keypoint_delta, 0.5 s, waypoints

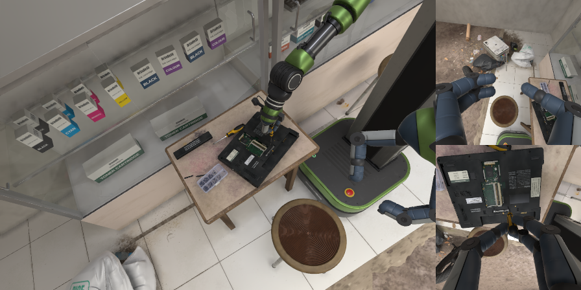R 57 798 478, 0 100 5, 65 -4 76, 0, tips 0 -7 144, 12 14 146, -12 6 146. L 148 373 96, -65 64 -40, -52 -1 85, 38, tips 0 28 129, 12 -27 130, -12 -27 130. Camera 1608, -16 87 46, 98 18 0

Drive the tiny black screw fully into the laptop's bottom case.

R502495499501499501499499502t500508496i500489496m500498499 L500500500502500496497500504t500500500i500500500m500500500
